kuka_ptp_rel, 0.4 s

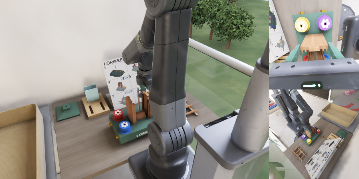R joints 0 11 116 0 52 90, 351 -63 201, 1 0 -100, -100 0 -1, 79. Torso joints 470. Base. Camera -294 258 738, 76 -31 -57, -41 -91 -6

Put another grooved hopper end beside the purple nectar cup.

PTP_REL {A1 0.01, A2 1.27, A3 0.76, A4 0.00, A5 -2.02, A6 -0.01}
GRIP(69.4)
